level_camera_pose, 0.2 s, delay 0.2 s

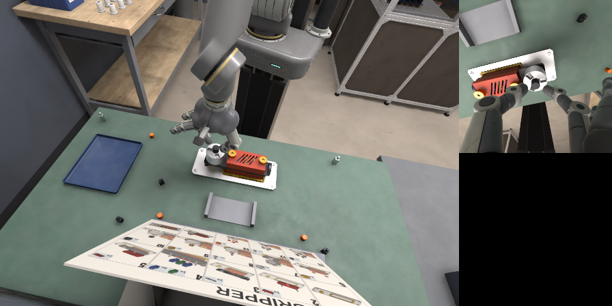R 4 509 410, 2 99 13, -89 -4 45, 29, tips 0 -27 176, 30 123 158, 0 25 178, -30 124 158. Base. Camera 641, 7 80 59, 100 -9 0
R501627353502599513411496545029t500500500i500500500m500500500r500500500 B500500500

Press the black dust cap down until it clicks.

R505627352501600504412499548028m500500499r500501499
